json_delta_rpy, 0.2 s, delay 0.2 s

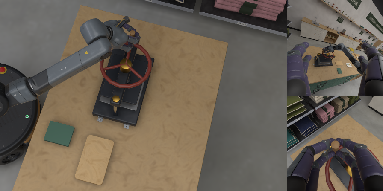R 679 -416 301, 65 5 -76, 8 -100 1, 0, tips 22 -9 175, 22 9 175, -22 11 176, -22 -10 175. L 484 15 687, 34 -92 -17, -82 -38 43, 151, tips 22 88 176, 22 -88 176, -22 -88 176, -22 88 176. Camera 139 -1211 1998, 25 30 -92, 86 -51 7

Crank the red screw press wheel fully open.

{"right": {"position": {"x": -26.3, "y": 12.2, "z": -0.2}, "rotation": {"roll": 0.0, "pitch": 0.5, "yaw": 0.6}, "thumb": {"thumb_x": 0.2, "thumb_y": -4.4, "thumb_z": 2.4}, "index": {"index_x": 0.0, "index_y": 3.4, "index_z": 2.3}, "middle": {"middle_x": 0.0, "middle_y": 9.3, "middle_z": 4.5}, "ring": {"ring_x": 0.0, "ring_y": -1.9, "ring_z": 2.5}}, "left": {"position": {"x": 0.0, "y": 0.1, "z": 0.0}}}
